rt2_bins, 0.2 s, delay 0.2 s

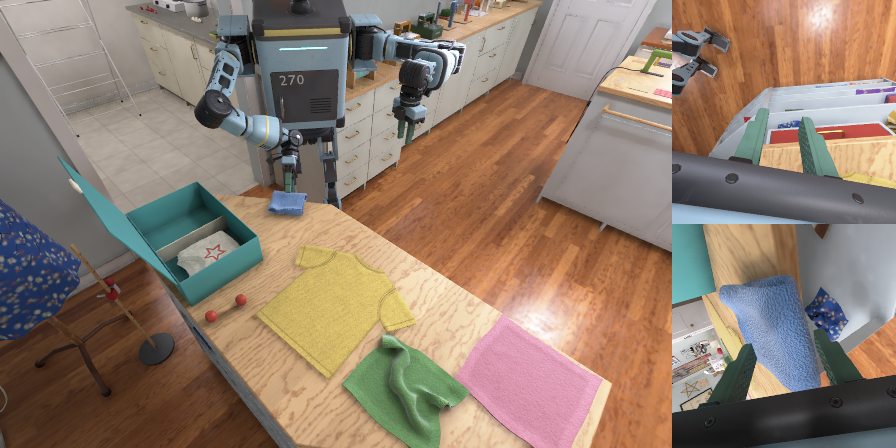R 426 -100 22, 81 -11 -58, -57 8 -81, 62. L 458 306 240, 0 1 -100, 94 35 0, 32. Base. Camera 1422 -64 818, -71 10 -70, 14 99 0

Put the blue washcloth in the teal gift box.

0 128 128 128 128 128 128 121 128 128 128 128 128 128 180 128 128 128
